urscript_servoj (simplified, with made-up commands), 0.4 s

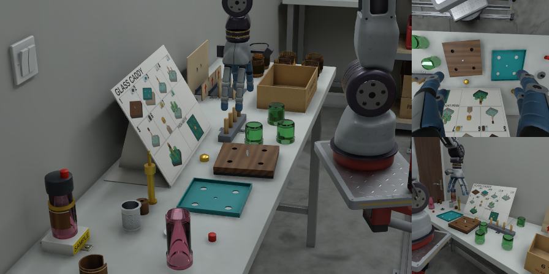R joints 10 -4 132 0 52 -80, 611 -57 1053, 0 0 -100, 35 94 0, 126, tips 18 -74 147, 18 74 147, -18 74 147, -18 -74 147. Torso joints 401. Base. Camera 854 1592 1672, -9 -91 -40, -99 10 -2
servoj([0.1767, -0.0682, 2.3074, 0.0039, 0.9030, -1.3968])
rq_move(0)
set_thumb([0.018, -0.074, 0.147])
set_index([0.018, 0.074, 0.147])
set_middle([-0.018, 0.074, 0.147])
set_ring([-0.018, -0.074, 0.147])
set_torso([0.401])
set_base([0.000, 0.000, 0.0000])

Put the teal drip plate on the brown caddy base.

servoj([0.1848, -0.0927, 2.3428, 0.0041, 0.8927, -1.4051])
set_torso([0.359])
set_base([0.000, 0.000, -0.0003])
